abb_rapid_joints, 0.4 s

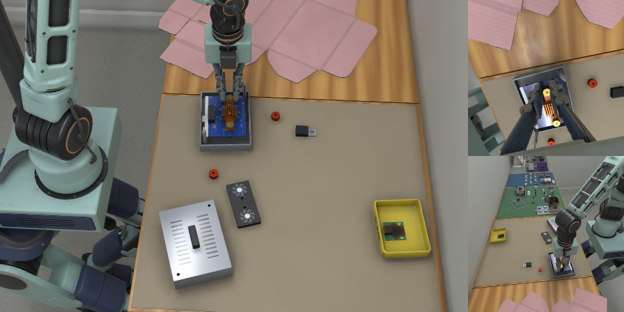R joints -67 14 -34 121 11 47 -68, 342 227 59, 0 0 -100, 100 6 0, 14. Torso joints 237. Base. Camera 417 -712 1176, -4 56 -82, 100 6 -1
MoveAbsJ [-67.0,14.3,-34.5,121.4,10.8,47.3,-67.6], vmax, fine, tool0;
g_MoveTo 14.4;
Set_torso [237.4];
Set_base [0.0,0.0,0.0];

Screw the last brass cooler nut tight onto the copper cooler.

MoveAbsJ [-67.9,14.8,-35.6,121.4,11.5,47.2,-58.7], vmax, fine, tool0;
g_MoveTo 5.8;
Set_base [-0.2,0.0,0.0];
